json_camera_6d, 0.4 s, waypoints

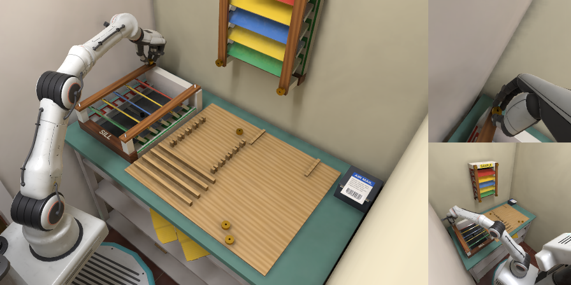R -292 -375 1588, -6 60 80, 56 -64 52, 17, tips 21 48 175, 35 85 178, 9 88 177, -15 61 80, -31 59 72. Base. Camera 1034, 2 -70 -72
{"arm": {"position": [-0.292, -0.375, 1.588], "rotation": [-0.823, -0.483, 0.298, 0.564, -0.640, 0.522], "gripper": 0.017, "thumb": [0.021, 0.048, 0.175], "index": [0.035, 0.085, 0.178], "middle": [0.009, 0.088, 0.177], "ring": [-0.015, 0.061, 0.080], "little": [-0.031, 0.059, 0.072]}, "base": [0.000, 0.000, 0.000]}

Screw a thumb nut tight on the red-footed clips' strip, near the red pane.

{"arm": {"position": [-0.290, -0.376, 1.587], "rotation": [-0.825, -0.480, 0.297, 0.561, -0.642, 0.523], "gripper": 0.018, "thumb": [0.021, 0.047, 0.175], "index": [0.035, 0.086, 0.178], "middle": [0.009, 0.089, 0.177], "ring": [-0.015, 0.061, 0.080], "little": [-0.031, 0.059, 0.072]}, "base": [0.000, 0.000, 0.000]}
